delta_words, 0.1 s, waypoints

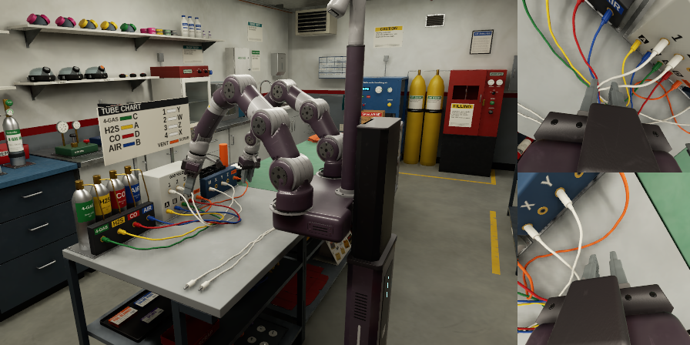R -70 524 1697, -18 95 25, 84 1 54, 23. L -279 455 1349, -29 96 3, 5 -1 100, 23. Base. Camera 623, -1 28 96, 100 2 0

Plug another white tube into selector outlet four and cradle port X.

R right 81 down 6 near 53 tipaway 2 cw 22 tipright 1 L right 37 down 29 near 138 tipnear 2 ccw 24 tipleft 1 B499500500
